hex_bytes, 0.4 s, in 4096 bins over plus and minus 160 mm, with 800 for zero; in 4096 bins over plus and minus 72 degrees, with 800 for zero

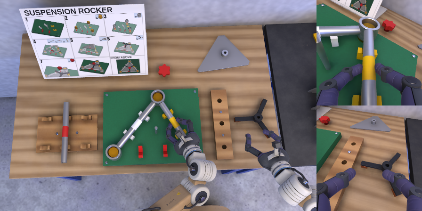R 340 1036 199, -19 59 78, 97 0 24, 45, tips 0 -31 146, 0 30 146. L 61 1096 254, -32 57 76, 81 -26 53, 15, tips 0 16 146, 0 -17 146. Base. Camera 1159, 0 96 28, 100 0 0

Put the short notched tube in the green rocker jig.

800800800800800800A508008008008008008007AE7DD839800800800FD380088883D80074D84C800800800
